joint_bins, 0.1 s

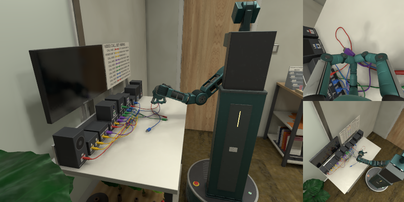R joints -118 43 69 -79 -102 -110, 20 522 76, 54 21 -81, -76 -28 -58, 0, tips 0 -5 135, 9 5 138, -9 5 138. Torso joints 547. Base. Camera -1158 282 535, 91 22 -35, 23 -97 -1

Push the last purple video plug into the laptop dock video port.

128 125 135 129 135 123 5 128 128 128 128 128 128 128 128 128 128 128 128 128
